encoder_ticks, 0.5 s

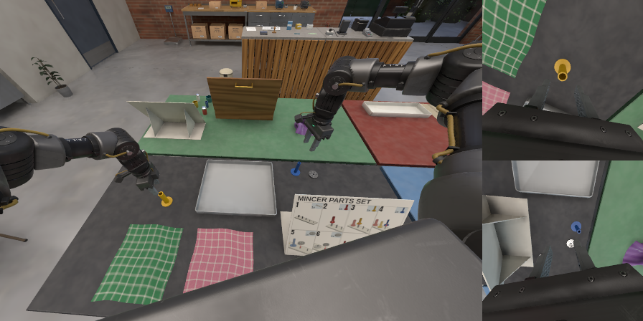R joints 109 50 -121 94 -72 11 43, 528 -423 311, 0 0 -100, 100 0 0, 42. L joints 89 23 -127 76 -53 8 56, 583 267 150, 0 0 -100, 100 0 0, 47. Torso joints 905. Base. Head -14 50. Camera 125 -20 796, 62 -16 -77, -25 -97 0
3283,2613,669,3122,1225,2168,2536,42,3066,2312,601,2913,1440,2137,2683,47,905,0,0,2048,1886,2622

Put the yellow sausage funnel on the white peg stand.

3284,2615,669,3123,1225,2168,2536,42,2950,2278,625,2783,1472,2117,2616,47,905,0,0,2048,1885,2623
